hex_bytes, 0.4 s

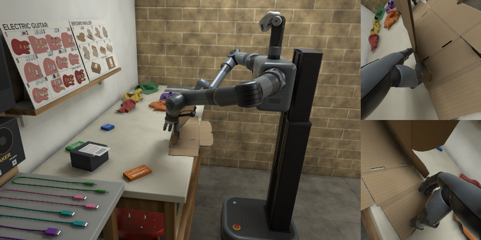R 58 607 1635, -1 100 0, -92 -1 -38, 68, tips 14 5 123, 27 89 125, 6 90 125, -16 89 121. L -31 576 1208, -10 98 -18, 9 -17 -98, 56, tips 35 -78 97, 34 -147 91, 6 -153 101, -22 -144 97. Base. Camera 1465, 1 37 93, 100 -2 0

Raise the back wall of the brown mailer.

8008008008008008004A58127F88008008008008008008008008008008158057F07B88048076717FC8128007EE864889800800800800800800800800800
